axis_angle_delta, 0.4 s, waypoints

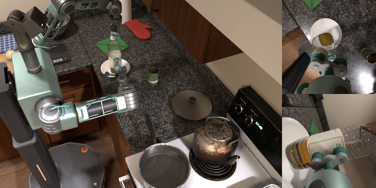R 513 193 99, 15 99 1, 1 -1 100, 0. L 536 217 277, -2 4 -100, 74 -67 -4, 0. Camera 143 -1113 1192, 27 64 -72, 92 -38 0

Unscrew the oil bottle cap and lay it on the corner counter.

right position: -0.2 1.1 0.8; rotation: 0.19 -0.95 -0.25 0.7
left position: 0.2 2.2 -1.4; rotation: -0.04 -0.09 0.99 26.3
